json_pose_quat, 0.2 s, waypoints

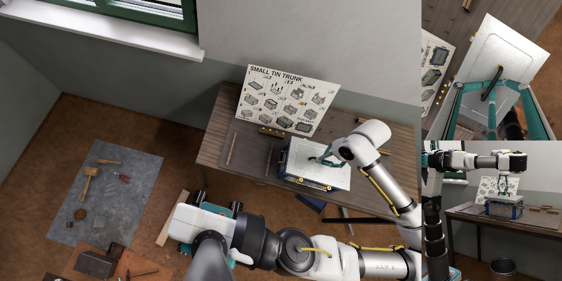R 408 -376 187, 1 0 -100, -100 0 -1, 0, tips 0 -4 199, 4 4 199, -4 4 199. Base. Camera 42 5 1050, 34 11 -93, 29 -96 -1
{"arm": {"position": [0.408, -0.376, 0.187], "rotation": [0.003, -0.706, 0.709, -0.002], "gripper": 0.000, "thumb": [0.000, -0.004, 0.199], "index": [0.004, 0.004, 0.199], "middle": [-0.004, 0.004, 0.199]}, "base": [0.000, 0.000, 0.000]}

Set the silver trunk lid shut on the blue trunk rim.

{"arm": {"position": [0.410, -0.375, 0.179], "rotation": [0.004, -0.701, 0.713, -0.002], "gripper": 0.012, "thumb": [0.000, 0.010, 0.194], "index": [-0.011, -0.006, 0.192], "middle": [0.012, -0.007, 0.191]}}
